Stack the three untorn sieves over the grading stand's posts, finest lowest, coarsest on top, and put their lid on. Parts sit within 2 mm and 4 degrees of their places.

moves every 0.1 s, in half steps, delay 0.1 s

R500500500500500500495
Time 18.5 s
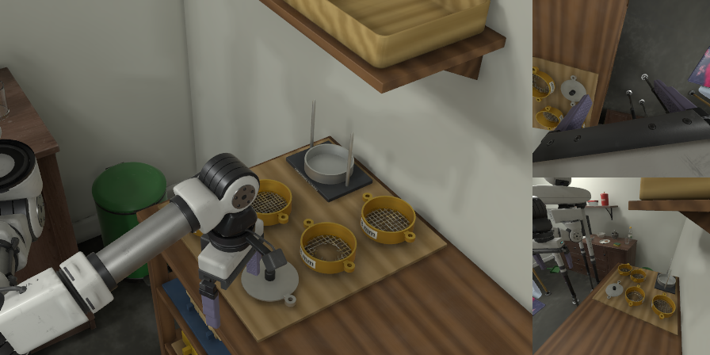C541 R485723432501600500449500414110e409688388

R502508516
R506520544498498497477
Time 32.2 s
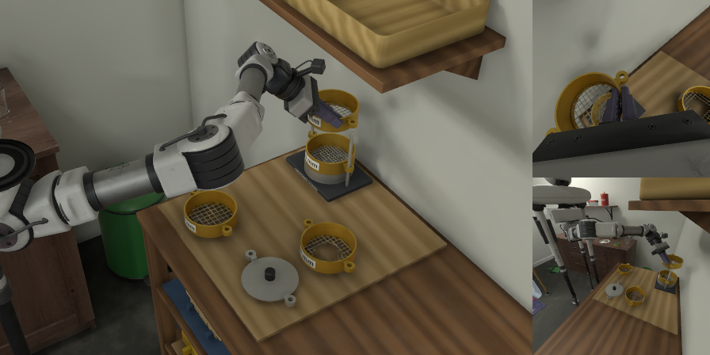C541 R540739566576565499499500400005e476690479

R501526502
R500534500
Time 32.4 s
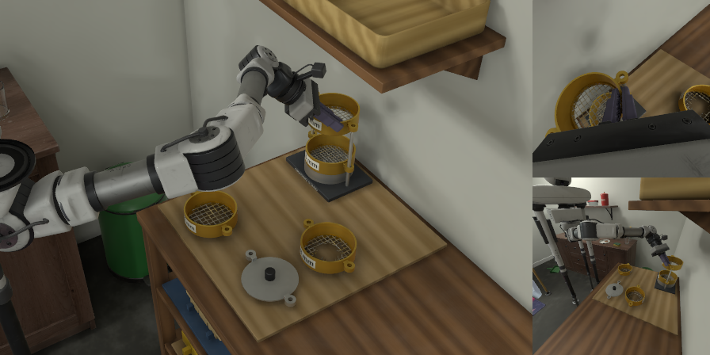C541 R541742566576566498498499400005e476691479

R498546501
R500560500e505526504
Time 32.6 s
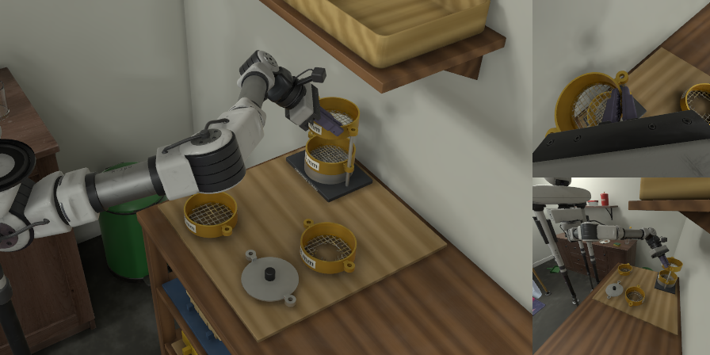C541 R541745566576565498499499400005e477693479

R500566500e505526506
R500554500
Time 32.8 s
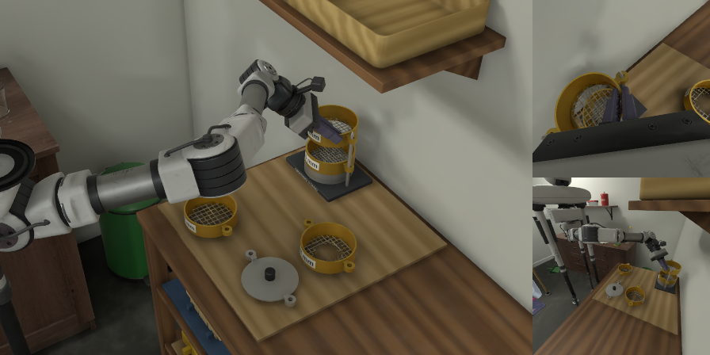C541 R541752566576565498499499400005e477696480

R500538500
R500524500
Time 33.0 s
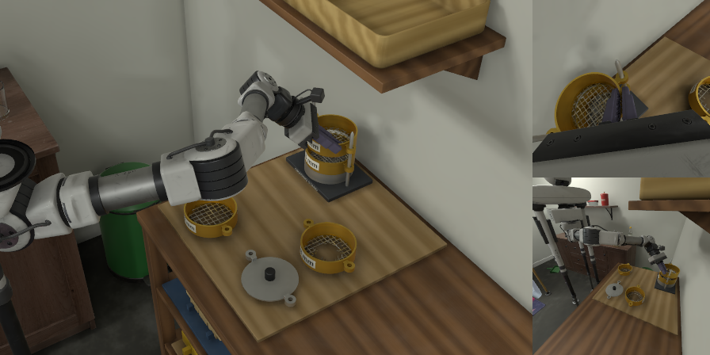C541 R541758566576565498499499400005e478698481

R500516500
R500508500
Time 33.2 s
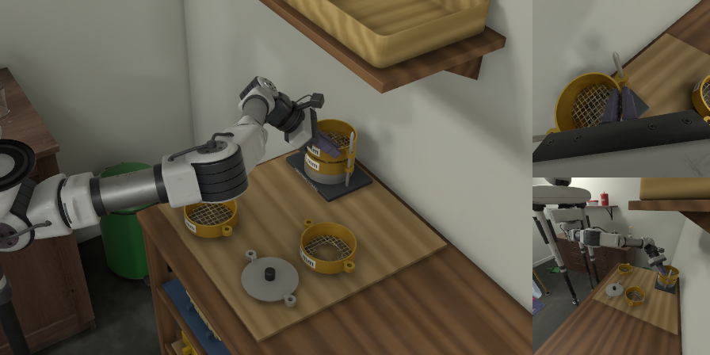C541 R541761566576566499499499400005e478700481

hold
hold
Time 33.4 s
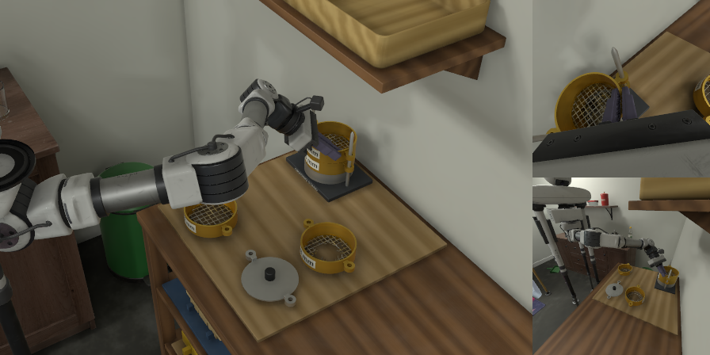C541 R541762566576566499499499400005e478700481

R500500500500500500522
hold
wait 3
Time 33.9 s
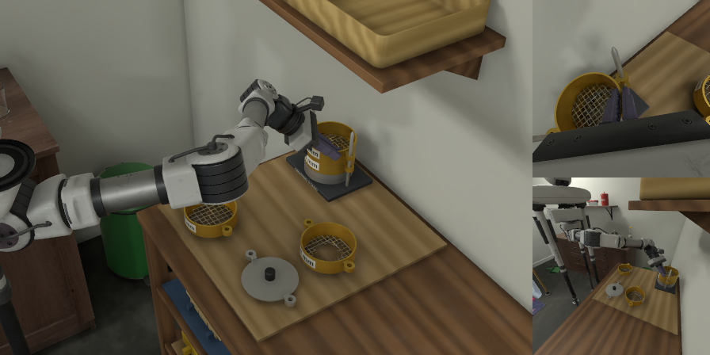C541 R541762566575566499499499400005e478700481

hold
hold
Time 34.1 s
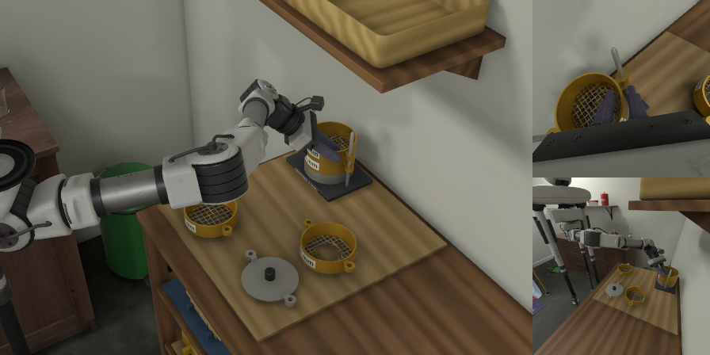C541 R541762566576566499499499400027e478700481

hold
R482476496
R460456491
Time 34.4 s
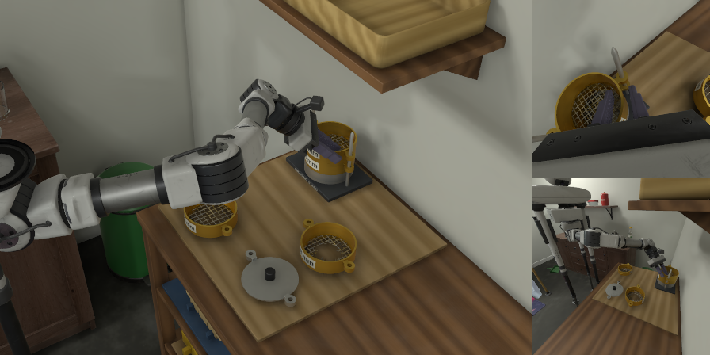C541 R541762566576566499499499400027e478700481

R434452477502504499500
R415472465500506500500
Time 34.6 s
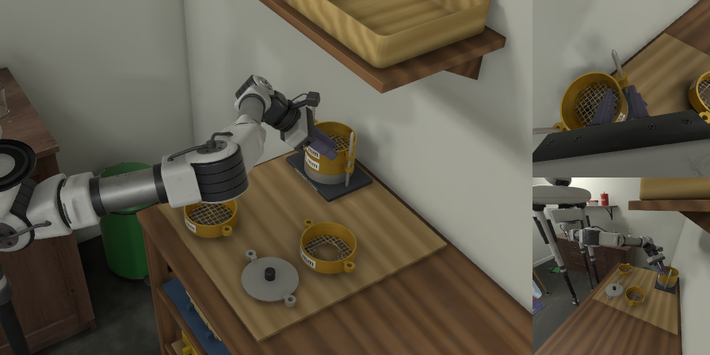C541 R537758565576566499499499400027e478697479

R407498448500508500500
R407518438499510498500
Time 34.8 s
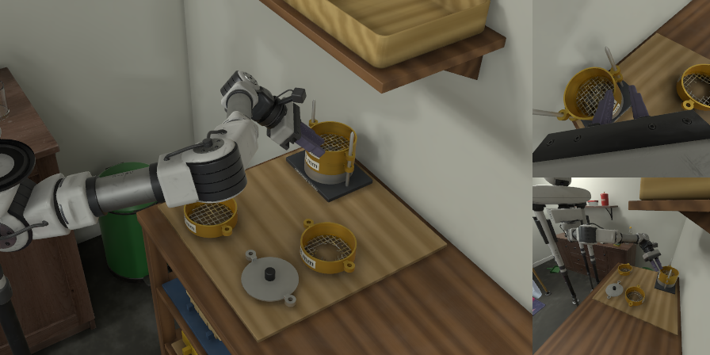C541 R529754562576565498497500400027e477694475

R410530433499512498500e497492467
R411534435500512500500
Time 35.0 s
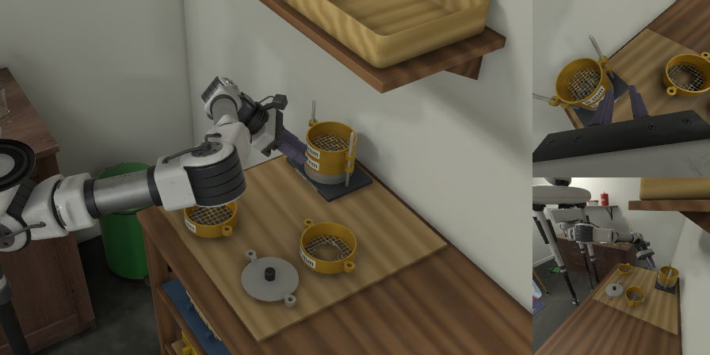C541 R519755555576565495494500400027e477693471

R410532436498512501500
R405530437498512501500
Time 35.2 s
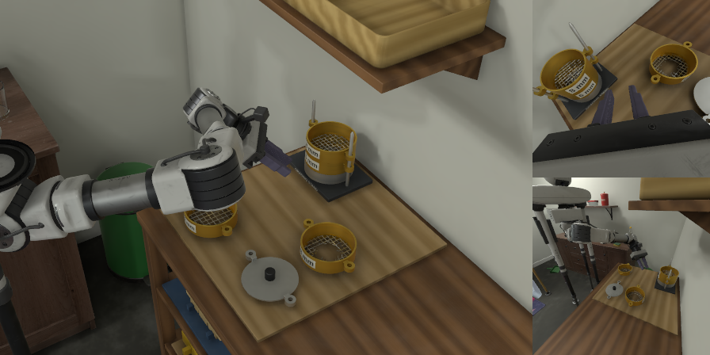C541 R510759549576565493490500401027e477692468

R404528438499512498500
R403526441499512498500e500494503
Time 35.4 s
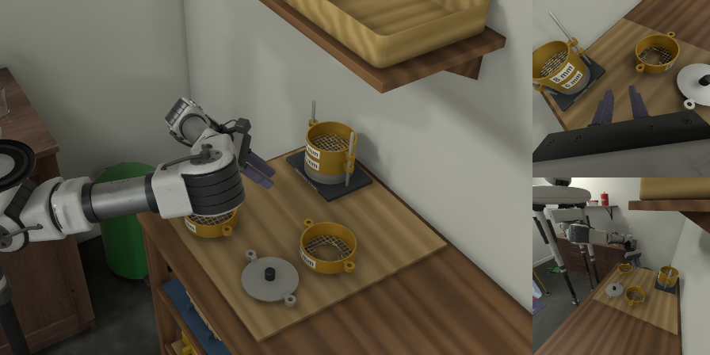C541 R500761542575565489486500401027e477693466

R403526444500512500500e496480518
R404524445500512500500e498488524
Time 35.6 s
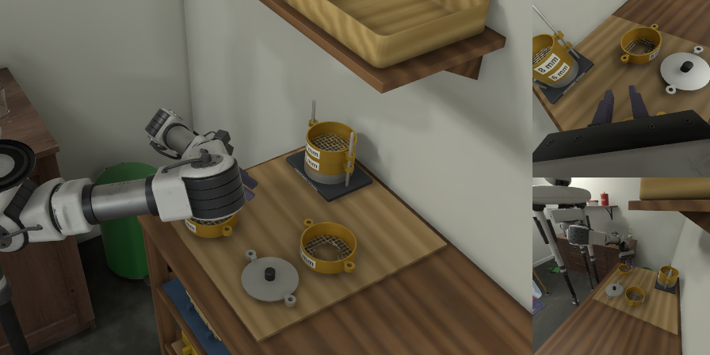C541 R490764536575564487482500402027e477693465

R415524452e498488530
R431522463498506501500e497488535
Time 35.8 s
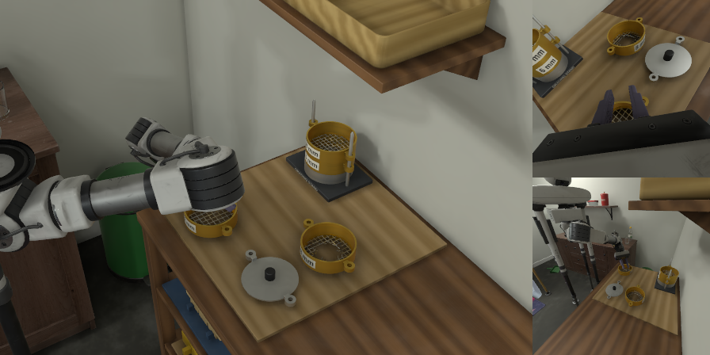C541 R481766530575564484479501402027e476691468

R454518477
R473514488
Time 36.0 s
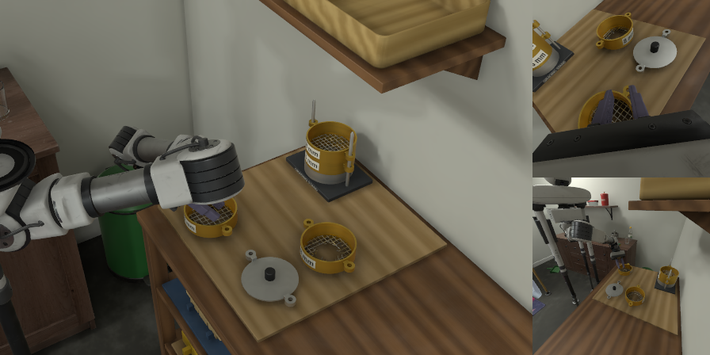C541 R473768526575564482477500403027e476690471

R488510494
R495506496
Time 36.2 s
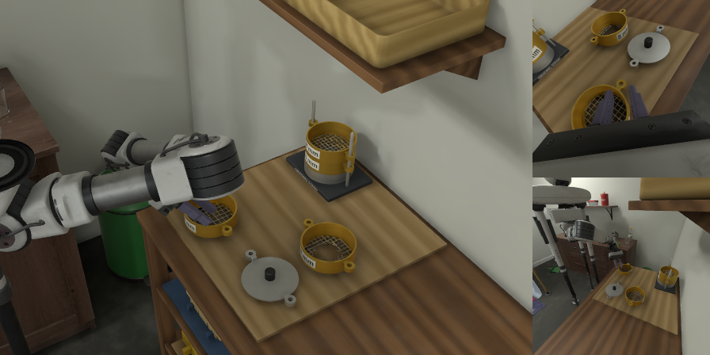C541 R470770525574564482476500403027e476691472

hold
hold
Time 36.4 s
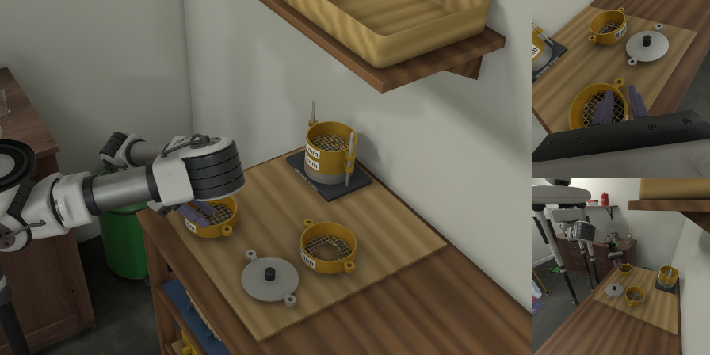C541 R469771524574564481476500403027e476691473

hold
R498524501
